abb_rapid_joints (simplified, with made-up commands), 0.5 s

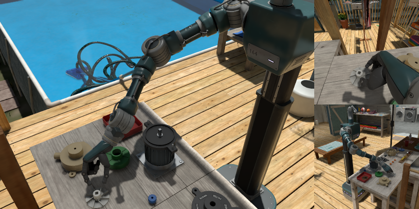R joints 63 26 -91 57 32 -24 107, 745 -75 59, 26 55 -80, 90 -43 0, 21, tips 15 22 124, 15 72 125, 7 43 74, -10 40 66, -21 39 60. Torso joints 781. Base. Camera 907 528 856, -44 -65 -62, -82 57 0
MoveAbsJ [63.3,25.8,-91.3,57.3,31.6,-24.1,107.3], v10, fine, tool0;
g_MoveTo 20.5;
Set_thumb [15.3,21.9,123.9];
Set_index [14.9,71.6,125.3];
Set_middle [6.6,43.4,74.1];
Set_ring [-9.8,40.4,66.1];
Set_little [-21.1,38.8,59.9];
Set_torso [781.0];
Set_base [0.0,0.0,0.0];

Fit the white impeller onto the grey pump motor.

MoveAbsJ [61.6,18.3,-91.7,45.4,33.4,-19.5,104.9], v100, fine, tool0;
g_MoveTo 11.5;
Set_thumb [15.3,26.4,123.9];
Set_index [15.4,66.1,125.3];
Set_middle [6.5,43.7,73.7];
Set_ring [-9.9,40.1,65.8];
Set_little [-20.9,38.7,60.0];
Set_base [-0.1,0.0,0.0];
